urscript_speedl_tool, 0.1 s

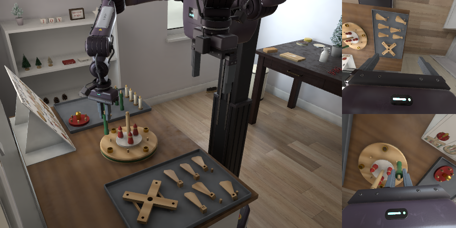R -251 598 1012, -1 100 0, -91 -1 41, 19. L 106 293 687, 0 100 0, 56 0 -83, 110. Base. Camera 747, 1 50 87, 100 -2 0

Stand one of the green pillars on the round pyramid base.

speedl(in_tool([0.056, -0.210, -0.020, -0.01, -0.02, 0.08]), a=5) # right
rq_move(254) # right
speedl(in_tool([0.000, 0.000, 0.000, 0.00, 0.00, 0.00]), a=5) # left
rq_move(0) # left
set_base([0.000, 0.000, 0.00])
